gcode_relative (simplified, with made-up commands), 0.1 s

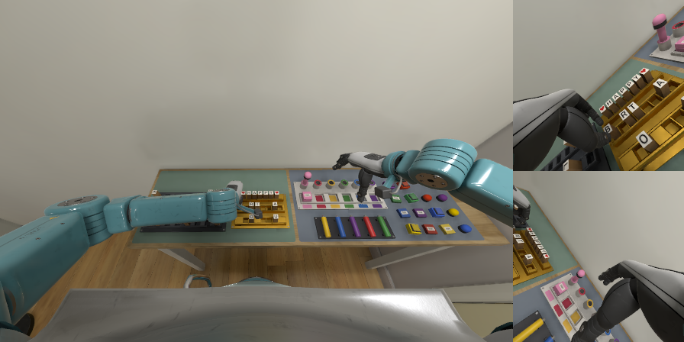R 399 -272 202, 0 0 -100, 96 30 0, 96, tips 15 -12 123, 21 106 124, 4 106 125. L 396 65 70, 0 0 -100, -100 -1 0, 8, tips 15 -32 124, 15 -64 125, 7 -45 62. Base. Head 0 53. Camera 115 0 624, 61 0 -80, 0 -100 0

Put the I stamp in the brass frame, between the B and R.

T2 G91 G1 X-0.2 Y16.3 Z6.9 A0.0 B0.0 C0.0 S11.0
T2 M100 (middle) 0.0 1.0 4.0
